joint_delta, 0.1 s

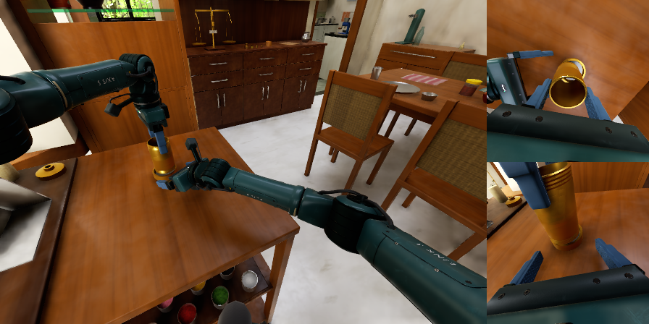R joints 63 0 -77 64 -139 28 22, 602 193 30, 55 70 -46, 78 -62 0, 101. L joints 102 19 -110 41 -70 89 145, 631 230 122, -1 0 -100, 82 58 -1, 62. Torso joints 301. Base. Camera 116 -3 443, 79 -3 -61, -3 -100 0

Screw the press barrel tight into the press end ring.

R502490498481504492494500 L501500500501500501500490 B500500500
